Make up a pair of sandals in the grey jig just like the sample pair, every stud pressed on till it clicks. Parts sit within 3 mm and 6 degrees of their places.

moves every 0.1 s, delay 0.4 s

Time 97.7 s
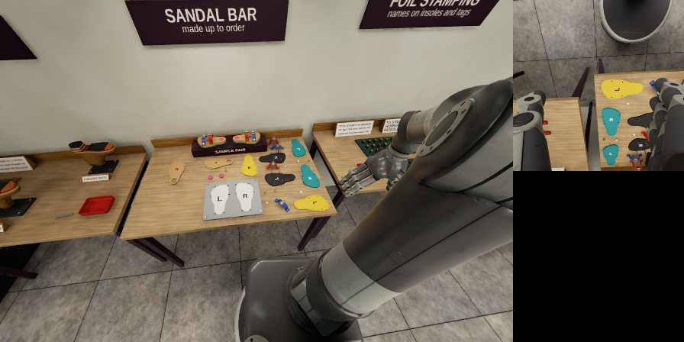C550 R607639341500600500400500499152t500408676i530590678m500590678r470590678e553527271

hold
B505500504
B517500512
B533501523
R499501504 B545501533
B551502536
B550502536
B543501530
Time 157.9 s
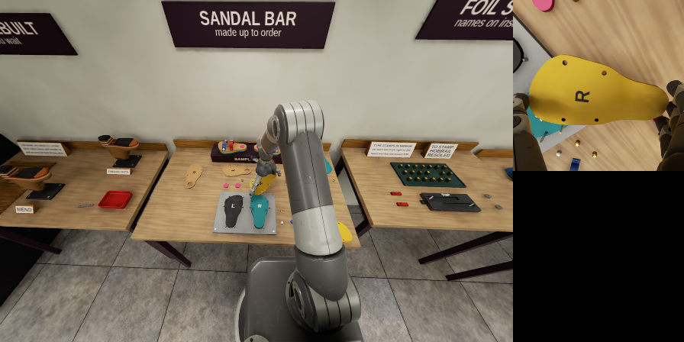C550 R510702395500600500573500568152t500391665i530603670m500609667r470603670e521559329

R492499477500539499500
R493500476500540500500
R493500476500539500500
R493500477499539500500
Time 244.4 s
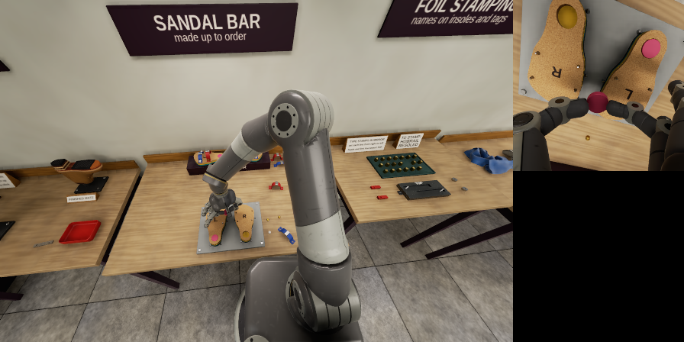C550 R463694342500600500409500459023t500475658i530606671m500521660r470605671e520547317

R517514484499491499500
R507513494
R501508498500500500500
R500503499
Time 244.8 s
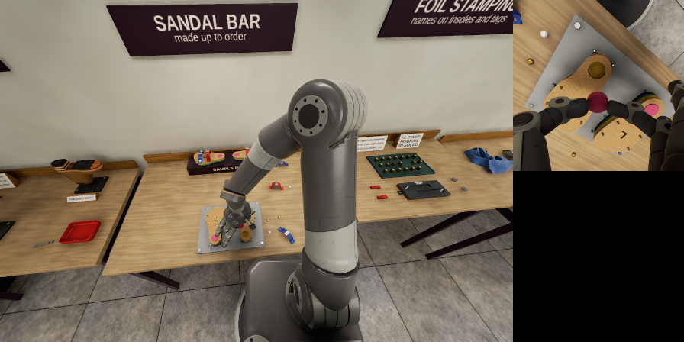C549 R481695326499600501425500433023t500475658i530606671m500521660r470605671e527540309

hold
hold
R499505502
R498510502
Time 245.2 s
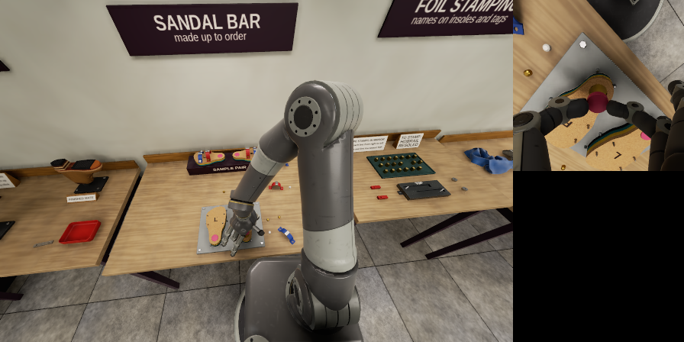C550 R485700322500600500431500428023t500475658i530606671m500521660r470605671e526541310

R498512501
R499512500
R500509500
R500506501
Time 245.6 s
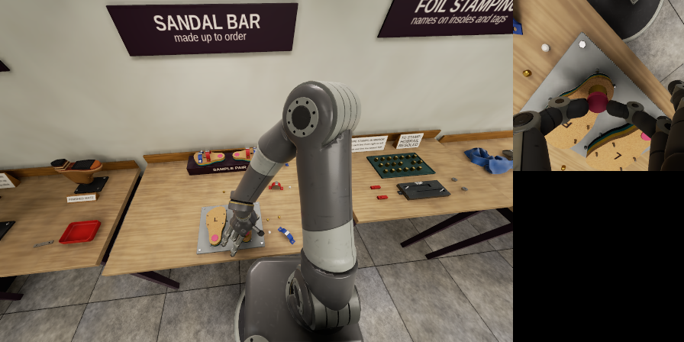C549 R485701322500600500431500428023t500475658i530606671m500521660r470605671e525542311

R500506500
R500506500
R500506500
R500505500
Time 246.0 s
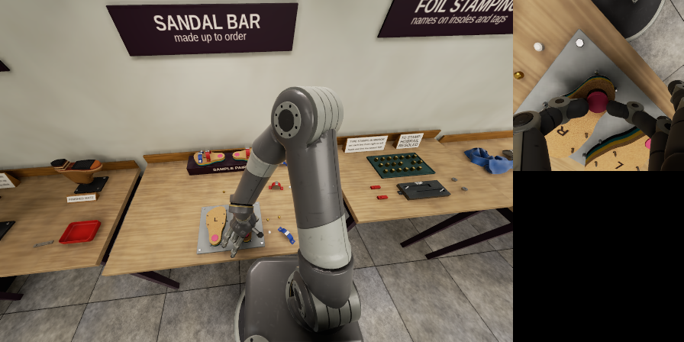C550 R485706322500600500431500428023t500475658i530606671m500521660r470605671e520545314

R500503500
hold
hold
Rt500501500m500498499
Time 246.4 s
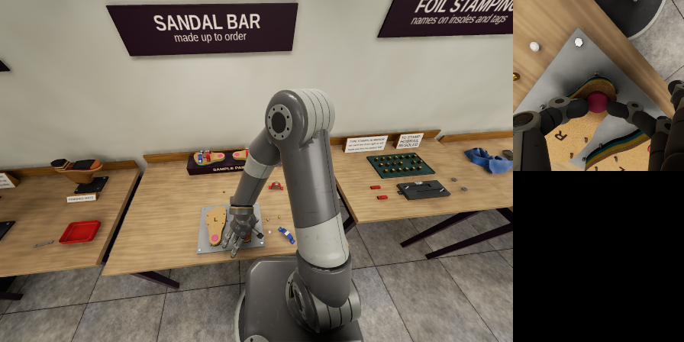C550 R485709322500600500431500428023t500475658i530606671m500521660r470605671e517547316

Rt500501500m500499500
Rt500498500m500502500
Rt500497500m500503500
Rt500495500m500505500
Rt500492500i500505497m500509500r500505497
Rt500492500i500512492m500509500r500512492
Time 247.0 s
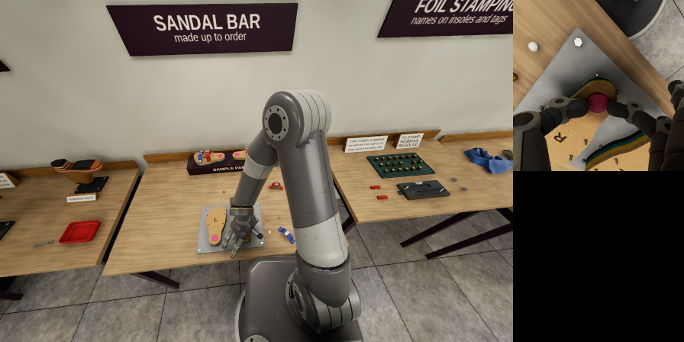C550 R485710322500600500431500428023t500474658i530606671m500521660r470605671e516547316

Rt500493501i500514491m500508500r500515490
Rt500496500i500512491r500513490
Rt500497500i500509493m500502500r500509492
Rt500501500m500499500
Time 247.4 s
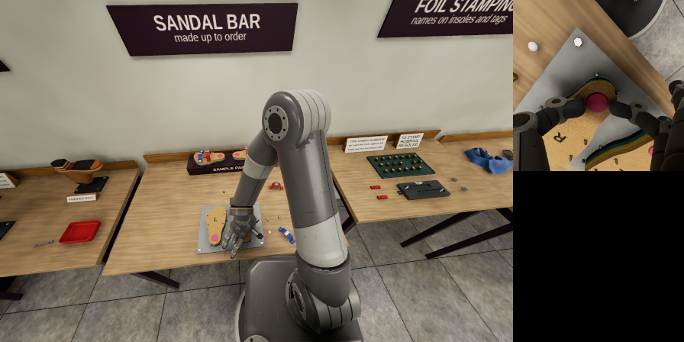C550 R485710322500600500431500428034t500469658i530608669m500527660r470607670e516547316

Rt500502500m500498500
Rm500498501
Rt500505499m500495499r500505496
Rt500512496i500498502m500484493r500502498
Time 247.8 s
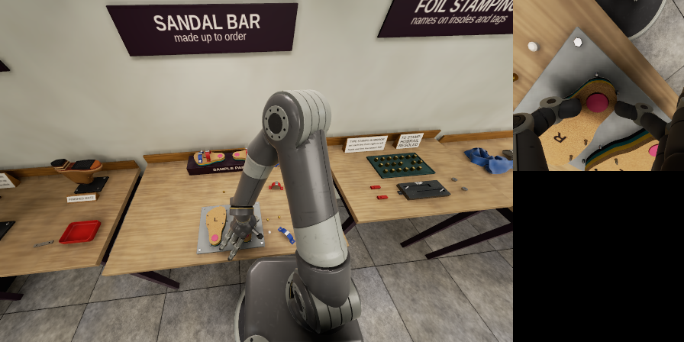C550 R485710322500600500431500428044t500465657i530621661m500532659r470620661e516547316

Rt500518493i500493505m500475488r500497502
R500497500t500498501i500502498m500504502r500505496
R500492500r500503497
R501489500t500490504r500506495
R501488500i500502498r500505496
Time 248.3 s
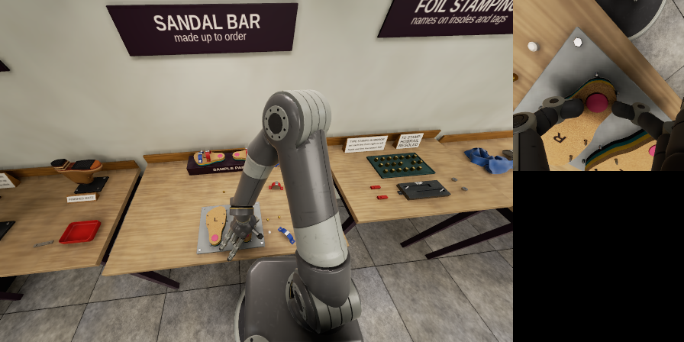C550 R485710322500600500431500428032t500470657i530623658m500525658r470620661e516547316

R500490500r500503497
Rr500505496
Rr500504496
hold
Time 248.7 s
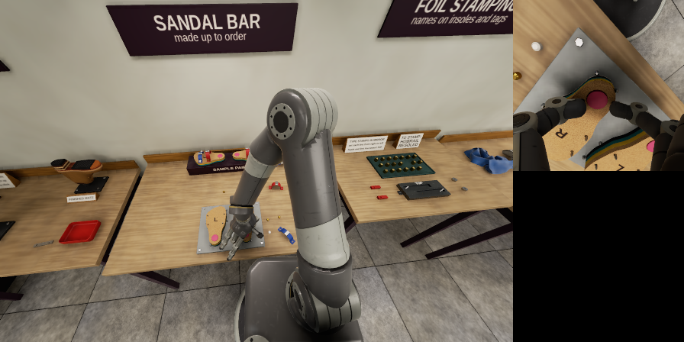C550 R485706322500600500431500428035t500470658i530625657m500528659r470618663e520545314

hold
B496500500
B484500500
B471500500
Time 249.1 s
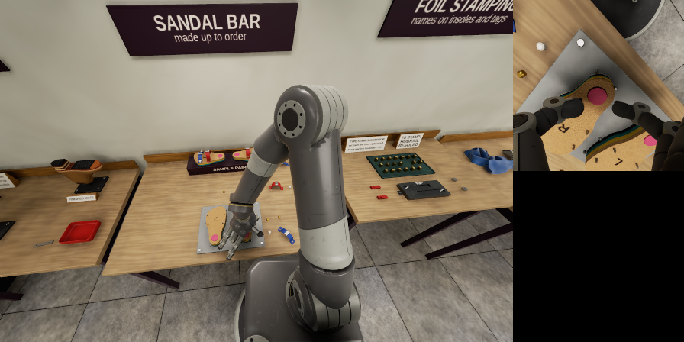C550 R485704322500600500431500428037t500468657i530625657m500529660r470623659e522544313

B467500501
B476500501
hold
hold
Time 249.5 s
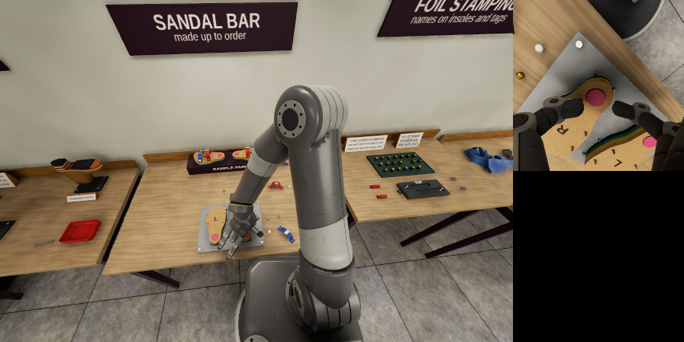C550 R485705322500600500431500428037t500468658i530625657m500529660r470624657e522544312

hold
hold
hold
hold
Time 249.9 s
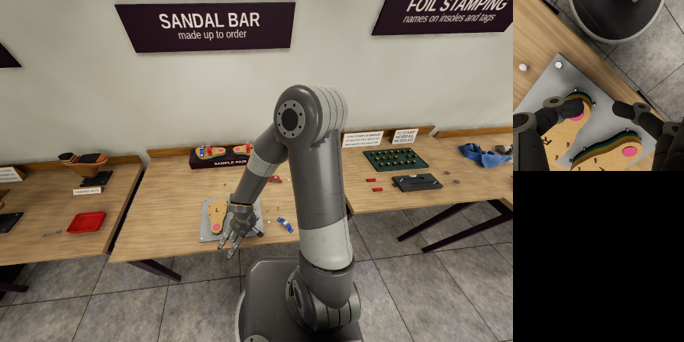C549 R485704323500600501431500428037t500468658i530625657m500529660r470625657e522544314

R505500503
R511500506
R520500512500501500500
R529500517500502500500
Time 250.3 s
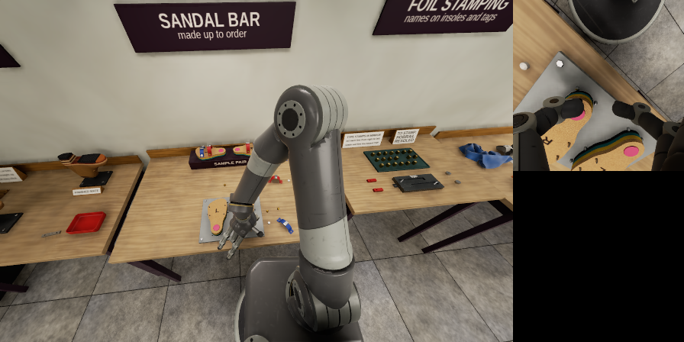C549 R485704322500600500431500428037t500468658i530625657m500529660r470625657e522544313

R537500519500502500500
R543500519500502500500
R546500517500502500500
R547500514500502500500
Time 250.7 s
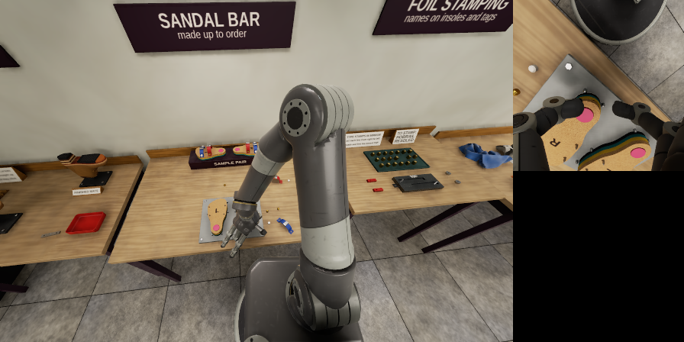C550 R490705325500600500430500428037t500468658i530625657m500529660r470625657e525544314

R548500511500502499500
R547499509500503499500
R543499505
R537500502500502499500
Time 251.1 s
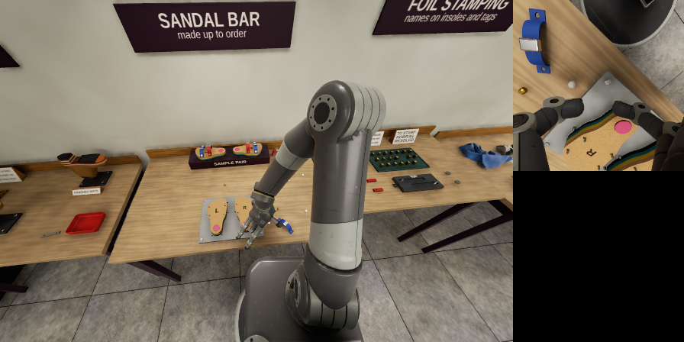C550 R507705333499600500428499430037t500468658i530625657m500529660r470625657e539543314

R526500501
R515500501
R507500500
hold
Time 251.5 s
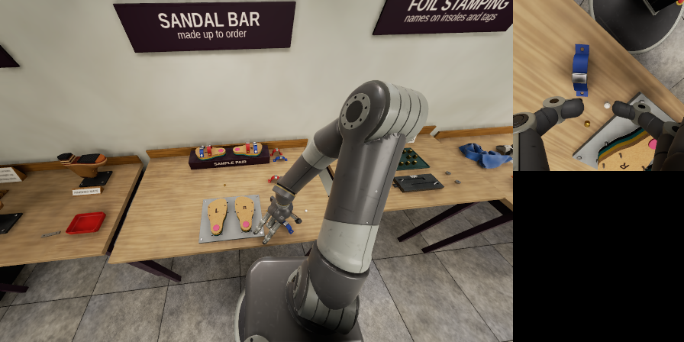C550 R528704337499600500426499433037t500468658i530625657m500529660r470625657e553543311

hold
hold
R500507501
R500514502
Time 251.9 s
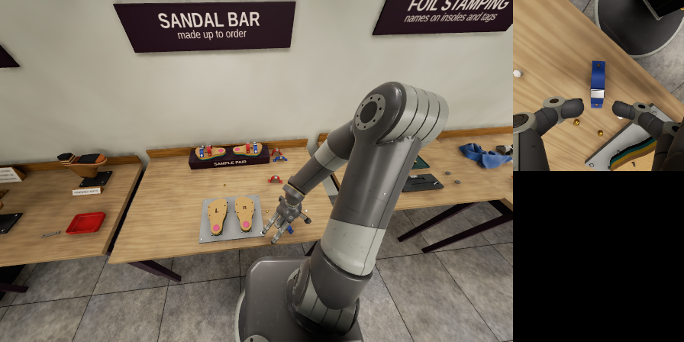C550 R536705337500600500425500433037t500468658i530625657m500529660r470625657e557543310

R499518501
R499519500501500500500
R500517500
R500513500
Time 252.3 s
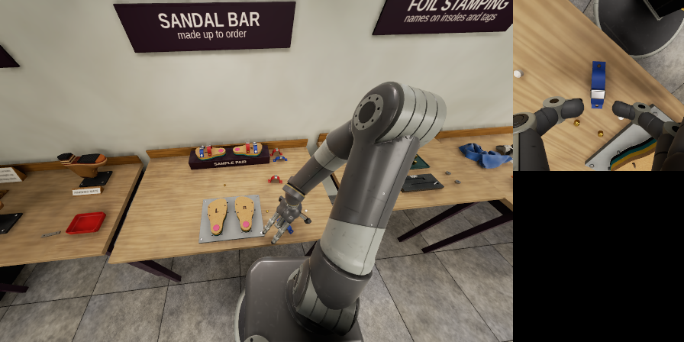C549 R536706337500600500425500434037t500468658i530625657m500529660r470625657e557544311

R500507500
hold
hold
Rt500505500m500496500
